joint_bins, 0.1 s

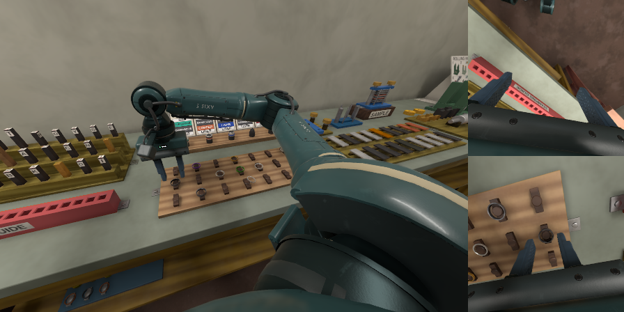R joints 97 46 -83 106 -83 100 -89, 442 -194 35, 0 0 -100, 51 86 0, 38. L joints 142 37 -116 91 130 -98 47, 427 196 207, 0 0 -100, 0 100 0, 110. Torso joints 333. Base. Head -48 35. Camera 89 -65 332, 55 -60 -57, -74 -67 0

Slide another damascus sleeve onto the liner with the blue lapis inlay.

126 128 127 129 126 126 128 89 128 128 128 128 128 128 128 255 128 128 128 128 128 128
